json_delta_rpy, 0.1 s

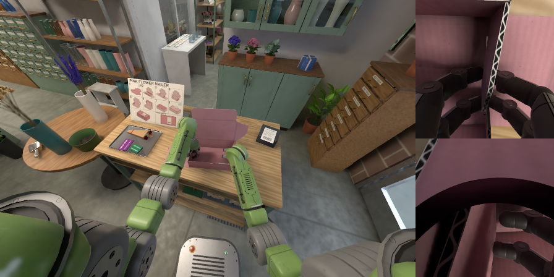R 597 -106 26, 58 -7 -81, 7 100 -4, 24, tips 19 -18 129, 18 22 128, -18 15 128, -18 -14 131. L 575 144 23, 3 0 -100, 0 100 0, 0, tips 19 6 145, 18 -8 145, -18 -4 143, -18 10 146. Base. Camera 111 7 728, 65 6 -76, 9 -100 0

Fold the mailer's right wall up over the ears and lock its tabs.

{"right": {"position": {"x": -0.2, "y": 1.0, "z": 0.1}}, "left": {"position": {"x": 0.0, "y": -0.1, "z": -1.1}}}
